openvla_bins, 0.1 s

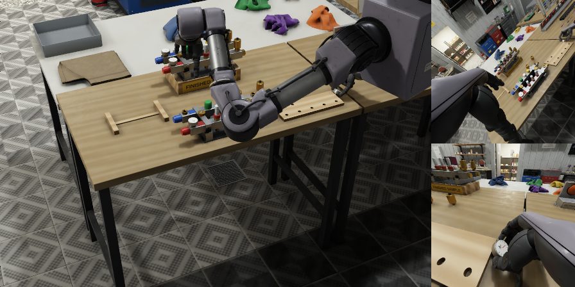R 528 -229 2432, -50 80 35, -40 -56 72, 35, tips 15 21 124, 23 71 125, 5 70 125, -11 40 66, -27 38 60. L -64 -246 1750, 1 79 61, 9 61 -79, 96, tips 15 12 123, 26 -105 124, 5 -106 125, -16 -106 122, -40 -102 103. Base. Camera 1335, -1 -79 -61

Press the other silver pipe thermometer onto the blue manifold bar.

128 128 128 128 128 128 45 129 135 126 127 124 128 128 126 128 128 128 125 128 128 126 128 128 128 128 128 128 255 128 128 128 128 128 128 128 128 128 128 128 128 128 128 128 128 128 128
